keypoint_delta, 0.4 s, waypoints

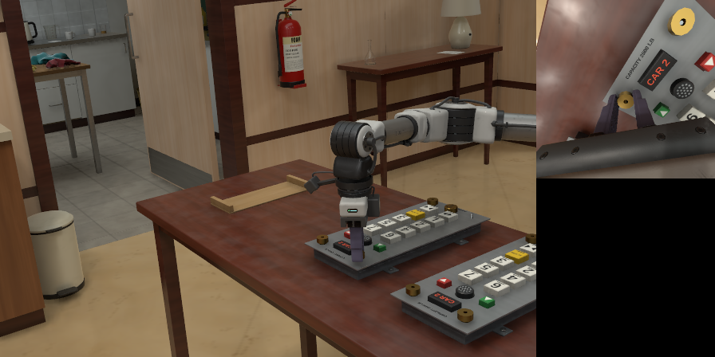R 131 533 1169, 1 100 0, 21 0 98, 24. Base. Camera 585, -2 30 95, 100 8 0

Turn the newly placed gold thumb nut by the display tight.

R500500498474500529525500474 B500500500
